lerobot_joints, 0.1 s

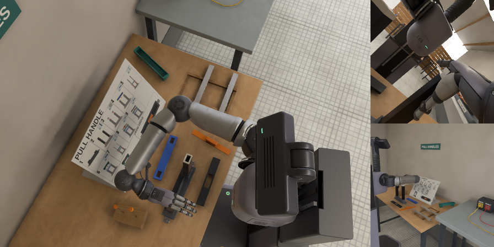R joints 89 24 84 91 -21 -95 -98, 302 43 175, -54 13 -83, -80 23 55, 81, tips 5 -22 97, 21 109 93, 3 115 97, -13 110 93. Torso joints 677. Base. Camera 268 224 1349, 4 -37 -93, -99 -14 1
{"j1.pos": 88.9, "j2.pos": 23.7, "j3.pos": 83.9, "j4.pos": 90.7, "j5.pos": -21.5, "j6.pos": -95.5, "j7.pos": -97.6, "grip.pos": 100, "thumb_x.pos": 4.7, "thumb_y.pos": -21.7, "thumb_z.pos": 97.3, "index_x.pos": 20.5, "index_y.pos": 109.4, "index_z.pos": 92.8, "middle_x.pos": 3.1, "middle_y.pos": 115.0, "middle_z.pos": 96.8, "ring_x.pos": -12.5, "ring_y.pos": 109.5, "ring_z.pos": 92.9, "t1.pos": 676.5, "forward.pos": 0.0, "left.pos": 0.0, "turn_left.pos": 0.0}

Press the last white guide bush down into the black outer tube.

{"j1.pos": 88.0, "j2.pos": 23.5, "j3.pos": 83.1, "j4.pos": 90.2, "j5.pos": -22.5, "j6.pos": -95.2, "j7.pos": -98.8, "grip.pos": 100, "thumb_x.pos": 4.6, "thumb_y.pos": -21.8, "thumb_z.pos": 97.3, "index_x.pos": 20.6, "index_y.pos": 109.6, "index_z.pos": 92.8, "middle_x.pos": 3.1, "middle_y.pos": 115.1, "middle_z.pos": 96.7, "ring_x.pos": -12.5, "ring_y.pos": 110.9, "ring_z.pos": 92.3, "t1.pos": 676.5, "forward.pos": 0.0, "left.pos": 0.0, "turn_left.pos": 0.0}
